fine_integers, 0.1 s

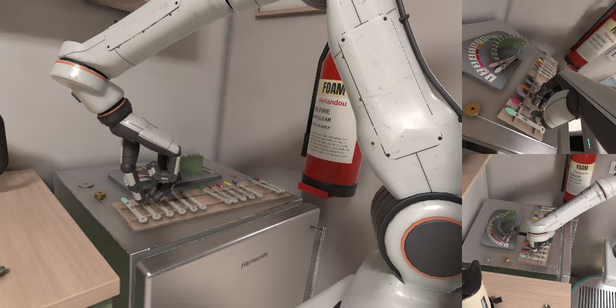R 551 154 54, 1 -1 -100, -1 -100 1, 13, tips 21 50 177, 34 83 178, 9 84 178, -14 57 94, -30 55 85. Base. Camera -49 430 321, 74 -63 -24, -62 -78 11
55065,15411,5406,31286,-87,146,1261,2103,4952,17678,3379,8310,17784,865,8376,17829,-1403,5694,9397,-2991,5512,8457,0,0,0

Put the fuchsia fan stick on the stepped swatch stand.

54982,15436,5028,31364,-139,-28,1251,2084,4975,17681,3397,8329,17772,860,8364,17832,-1418,5778,9381,-2951,5512,8456,2,1,0
